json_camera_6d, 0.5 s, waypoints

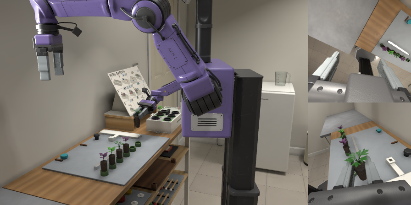R -90 73 1596, -52 55 -65, -82 -12 56, 28. L -324 -92 917, 1 97 24, 7 -24 97, 94. Base. Camera 613, -1 -97 -24
{"right": {"position": [-0.090, 0.073, 1.596], "rotation": [-0.232, -0.823, -0.518, -0.820, -0.121, 0.559], "gripper": 0.028}, "left": {"position": [-0.324, -0.092, 0.917], "rotation": [-0.997, -0.005, 0.073, 0.072, -0.243, 0.967], "gripper": 0.094}, "base": [0.000, 0.000, 0.000]}

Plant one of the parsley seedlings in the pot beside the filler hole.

{"right": {"position": [-0.040, -0.005, 1.746], "rotation": [-0.385, -0.882, -0.273, -0.155, -0.230, 0.961], "gripper": 0.023}, "left": {"position": [-0.325, -0.092, 0.917], "rotation": [-0.997, -0.006, 0.072, 0.071, -0.243, 0.967], "gripper": 0.094}, "base": [0.000, 0.000, 0.000]}
